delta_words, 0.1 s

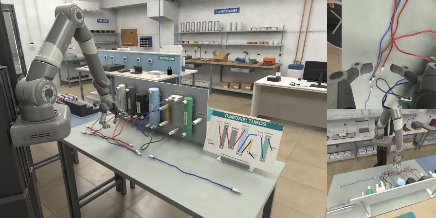R -330 533 1299, 13 99 4, 42 -9 90, 42, tips 0 -33 158, 30 123 159, 0 32 160, -30 125 157. Base. Camera 670, 0 31 95, 100 1 0

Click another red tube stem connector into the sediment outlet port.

R right 25 down 43 near 1 tipnear 1 cw 9 tipleft 2 close 1t500500500i500502498m500500500r500500501 B500500500
